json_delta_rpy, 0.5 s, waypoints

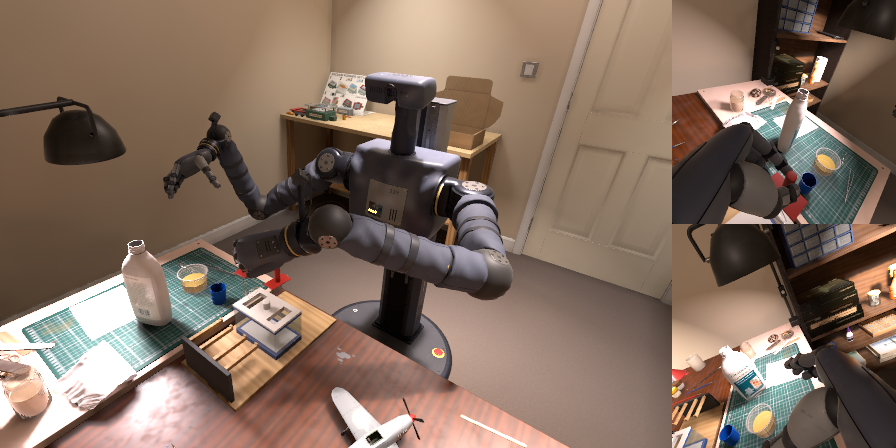R 487 -383 213, 40 76 -51, 89 -46 2, 96, tips 15 -12 123, 21 106 124, 4 106 125, -13 107 122, -28 104 102. L 595 -46 191, -33 -67 -66, -90 44 0, 3, tips 16 -33 125, 17 -57 126, 6 -44 65, -10 -42 57, -22 -41 53. Base. Camera 995 459 593, -72 -52 -47, -60 80 4

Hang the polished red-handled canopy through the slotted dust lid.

{"right": {"position": {"x": 0.2, "y": -0.6, "z": 0.5}}, "left": {"position": {"x": 0.7, "y": 9.4, "z": -3.5}, "rotation": {"roll": 0.0, "pitch": -0.2, "yaw": -1.5}, "grip": 0.00, "thumb": {"thumb_x": 0.6, "thumb_y": -8.3, "thumb_z": -2.1}, "index": {"index_x": 1.1, "index_y": 8.8, "index_z": -2.8}, "middle": {"middle_x": -0.1, "middle_y": 0.0, "middle_z": -0.2}, "ring": {"ring_x": -0.4, "ring_y": 0.5, "ring_z": 0.5}, "little": {"little_x": 0.3, "little_y": 0.0, "little_z": 0.0}}}
